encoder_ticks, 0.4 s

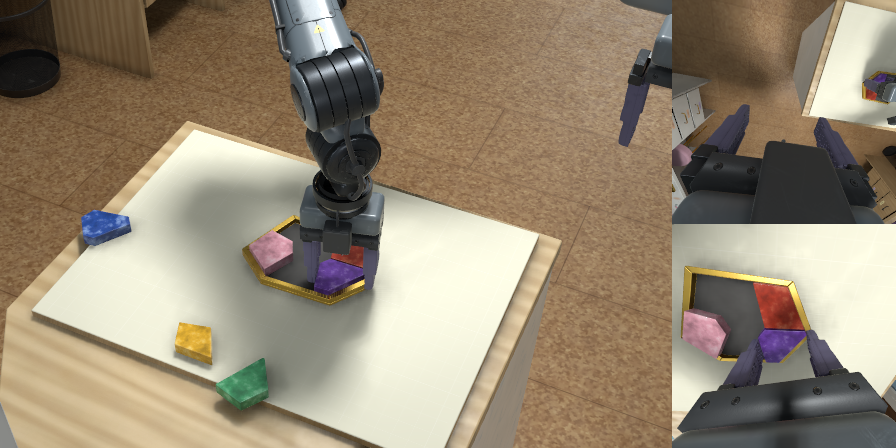R joints 87 58 -109 106 -70 -7 121, 432 -331 39, 0 0 -100, -28 96 0, 61. L joints 155 3 -132 114 -31 47 -159, 389 14 340, 0 0 -100, 0 -100 0, 94. Torso joints 513. Camera 1213 38 955, -65 -31 -69, -44 90 0
3040,2706,810,3251,1251,1967,3420,61,3814,2084,546,3340,1701,2585,242,94,513

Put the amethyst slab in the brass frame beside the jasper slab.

3040,2707,810,3252,1252,1968,3420,76,3813,2084,546,3340,1701,2585,242,94,513
